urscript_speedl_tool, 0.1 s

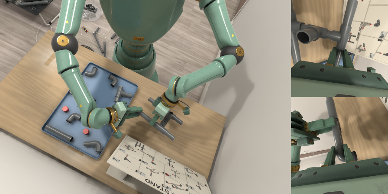R 66 794 244, 84 47 29, -33 84 -43, 25. L 134 790 202, -34 84 -43, -50 -54 -67, 20. Base. Camera 921, 12 92 37, 99 -12 0

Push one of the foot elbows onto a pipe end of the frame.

speedl(in_tool([0.003, -0.001, 0.004, 0.00, 0.00, 0.00]), a=5) # right
rq_move(148) # right
speedl(in_tool([-0.004, 0.002, 0.001, 0.00, 0.00, 0.00]), a=5) # left
rq_move(255) # left
set_base([0.000, 0.000, 0.00])
